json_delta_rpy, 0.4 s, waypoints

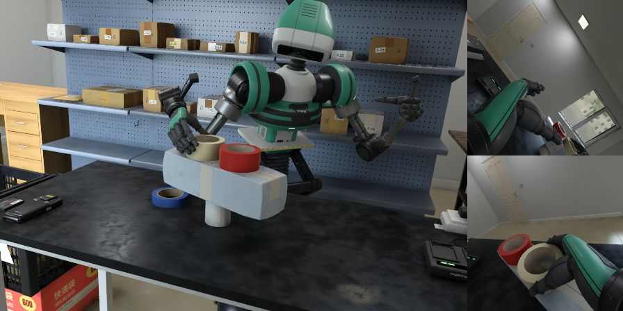R 392 -503 965, 60 51 -62, 70 -70 10, 96, tips 15 -7 125, 21 109 122, 4 106 125, -13 103 122, -28 100 105. L 505 70 1089, -9 -99 13, -99 8 -8, 96, tips 15 12 123, 21 -106 124, 4 -106 125, -13 -107 122, -28 -104 102. Camera 1390 -910 1244, -86 43 -28, 44 90 5

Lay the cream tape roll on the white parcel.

{"right": {"position": {"x": 0.1, "y": 0.0, "z": -0.3}, "rotation": {"roll": 0.0, "pitch": 0.1, "yaw": 0.0}, "thumb": {"thumb_x": -0.2, "thumb_y": -1.4, "thumb_z": -0.1}, "index": {"index_x": 0.2, "index_y": 2.0, "index_z": -1.2}, "middle": {"middle_x": 0.1, "middle_y": 1.0, "middle_z": 0.0}, "ring": {"ring_x": -0.1, "ring_y": 2.3, "ring_z": -0.2}, "little": {"little_x": 0.0, "little_y": 1.0, "little_z": -1.0}}, "left": {"position": {"x": 0.1, "y": 0.0, "z": -0.1}}}
